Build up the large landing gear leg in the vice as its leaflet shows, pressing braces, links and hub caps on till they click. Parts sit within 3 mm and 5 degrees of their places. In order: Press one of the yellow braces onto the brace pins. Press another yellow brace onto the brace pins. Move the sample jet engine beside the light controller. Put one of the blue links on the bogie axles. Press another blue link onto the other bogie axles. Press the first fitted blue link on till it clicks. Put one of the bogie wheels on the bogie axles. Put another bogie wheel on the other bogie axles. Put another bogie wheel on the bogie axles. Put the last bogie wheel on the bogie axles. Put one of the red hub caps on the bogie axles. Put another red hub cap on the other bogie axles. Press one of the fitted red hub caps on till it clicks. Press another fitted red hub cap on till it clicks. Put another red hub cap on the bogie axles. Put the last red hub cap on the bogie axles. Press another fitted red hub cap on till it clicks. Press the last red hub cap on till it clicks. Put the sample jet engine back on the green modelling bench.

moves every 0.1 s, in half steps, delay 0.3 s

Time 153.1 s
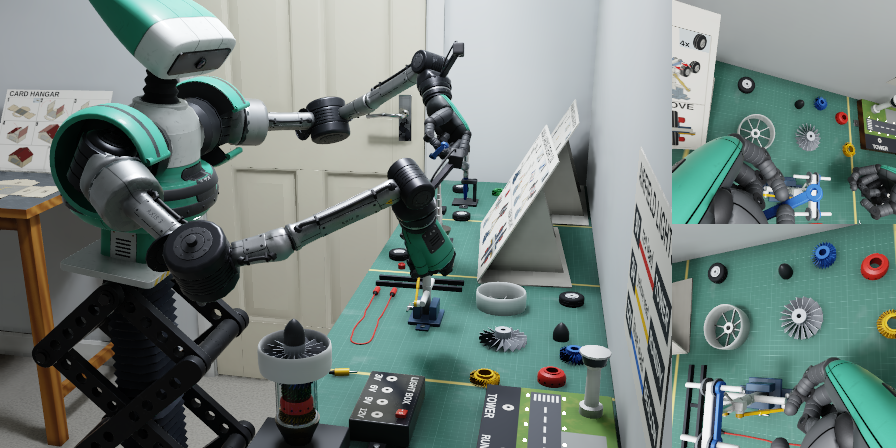C518 R533620578474550583568570479012t517528607i517566608m506544574r490540566l479539560e448604527 L547588629454548425423436507000t518464606i519445608m506455562r490457556l478458551e493586719

R496500489485486470500 L497550495495484532500
R496500489486488469500 L497566498495484532500
R495500491486488469500 L498582499494484531500
R495500491485488470500e470500479 L498594499494484531500e484534510
R496500489485488470500 L498590496495482532500
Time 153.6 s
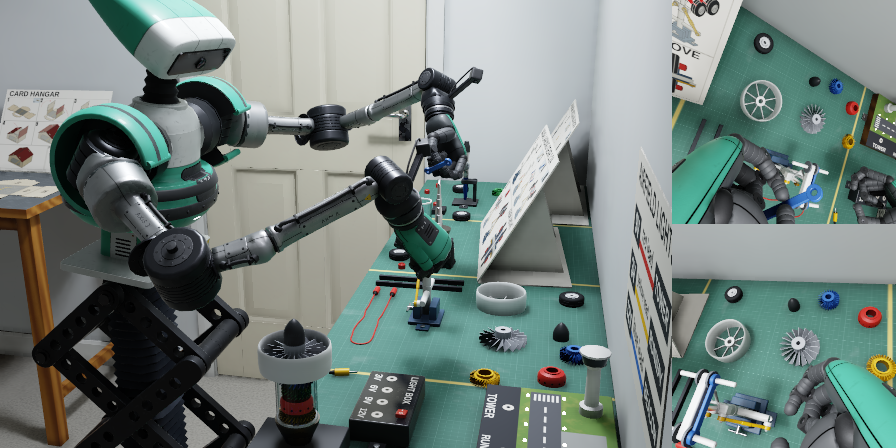C518 R533620575481568571587545480012t517528607i517566608m506544574r490540566l479539560e442606522 L546596626455530416445417500000t518464606i519445608m506455562r490457556l478458551e493591719

R494502488485488470500 L495578491495482532500
R494502488486486469500 L492556478495482532500
R494502488486486469500 L488534467495484532500
R494500488485488470500 L487518459494484531500
R493502489485488470500 L485508455495484529500
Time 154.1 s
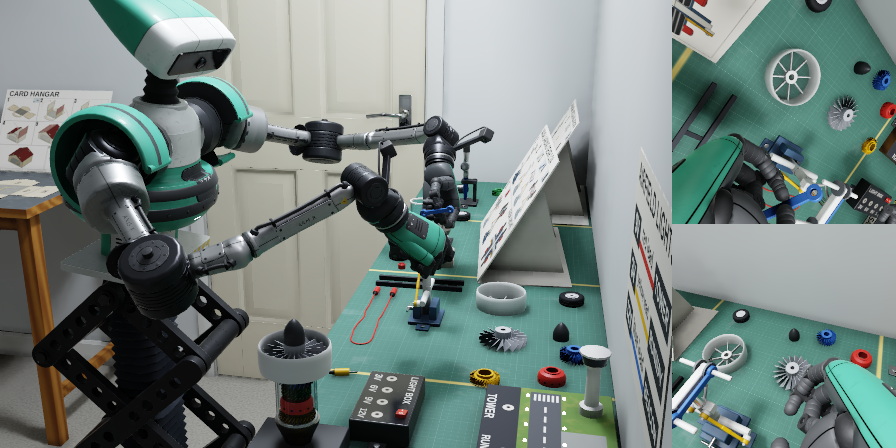C518 R532621571495581559598516486012t517528607i517566608m506544574r490540566l479539560e434606517 L546618625462513408472404498000t518464606i519445608m506455562r490457556l478458551e489600720

R496502492489490476500 L487502465497488523500
L494500482499494512500
hold
R499500502
hold
